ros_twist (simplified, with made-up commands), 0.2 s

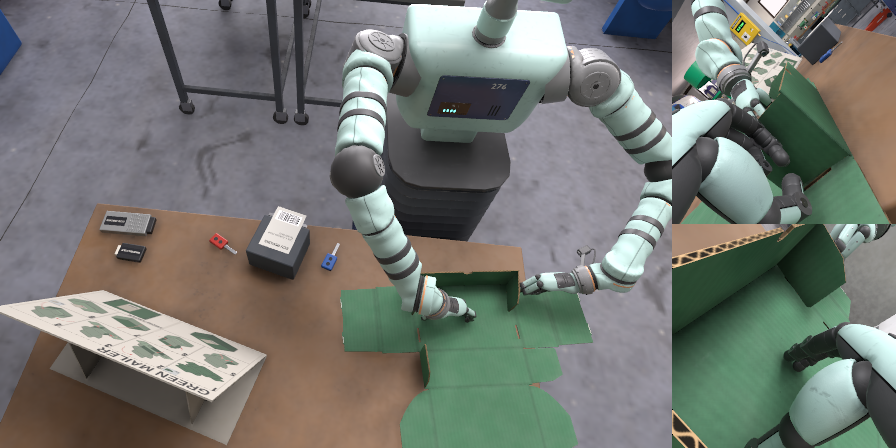R 479 -22 13, 1 3 -100, -8 100 3, 81, tips 13 -11 103, 17 89 104, 4 89 105. L 418 165 35, 5 -45 -89, -15 88 -45, 3, tips 15 -27 90, 15 -50 91, 5 -37 62. Base. Camera 849 -314 1023, -52 2 -86, -3 100 4

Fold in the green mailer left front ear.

right_twist: {linear: {x: 0.002, y: 0.000, z: -0.001}, angular: {x: 0.00, y: 0.00, z: 0.00}}
right_gripper: {position: 0.081}
right_thumb: {thumb_x: 0.000, thumb_y: 0.000, thumb_z: 0.000}
right_index: {index_x: 0.000, index_y: 0.000, index_z: 0.000}
right_middle: {middle_x: 0.000, middle_y: 0.000, middle_z: 0.000}
left_twist: {linear: {x: 0.035, y: -0.134, z: -0.008}, angular: {x: 0.07, y: 0.08, z: -0.06}}
left_gripper: {position: 0.003}
left_thumb: {thumb_x: 0.000, thumb_y: 0.000, thumb_z: 0.000}
left_index: {index_x: 0.000, index_y: 0.000, index_z: 0.000}
left_middle: {middle_x: 0.000, middle_y: 0.000, middle_z: 0.000}
cmd_vel: {linear: {x: 0.000, y: 0.000}, angular: {z: 0.00}}
